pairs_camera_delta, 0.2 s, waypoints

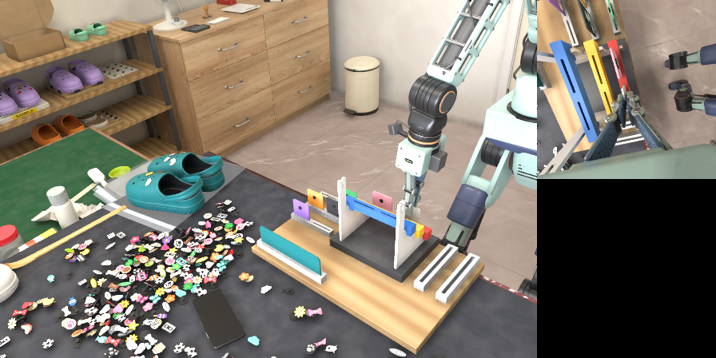R 325 63 1040, 3 79 61, 71 -45 55, 4. Base. Camera 771, -11 -83 -54

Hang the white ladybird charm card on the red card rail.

position x=+0 y=+1 z=+0 rotation rx=+0.3 ry=+0.2 rz=-0.3 grip=+14 | base forward=+0 left=+0 turn_left=+0.0
